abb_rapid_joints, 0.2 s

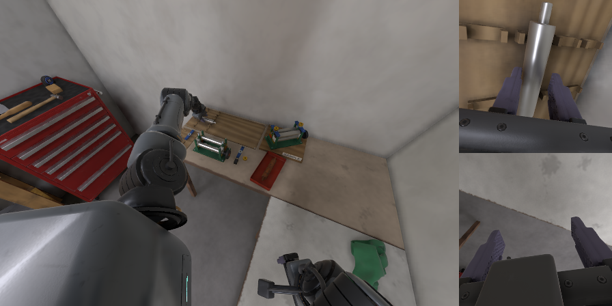R joints 135 0 -119 122 -43 25 -149, 320 24 243, 0 0 -100, 0 -100 0, 94. L joints 44 87 -141 36 21 25 75, 117 962 42, 24 39 -89, 48 75 46, 37. Torso joints 644. Base. Head 82 52. Camera 171 74 754, 9 61 -79, 99 -14 0
T_ROB_R: MoveAbsJ [134.9,-0.4,-119.1,121.7,-42.8,24.7,-149.3], vmax, fine, tool0;
T_ROB_R: g_MoveTo 94.0;
T_ROB_L: MoveAbsJ [44.3,86.9,-140.8,36.4,20.9,25.0,74.7], vmax, fine, tool0;
T_ROB_L: g_MoveTo 37.4;
Set_torso [643.7];
Set_base [0.0,0.0,0.0];
Set_head [81.7,52.2];

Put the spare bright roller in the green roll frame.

T_ROB_R: MoveAbsJ [134.9,-0.4,-119.1,121.6,-42.8,24.7,-149.3], vmax, fine, tool0;
T_ROB_L: MoveAbsJ [25.6,81.4,-131.4,26.5,28.8,25.1,86.0], vmax, fine, tool0;
Set_head [81.6,52.2];
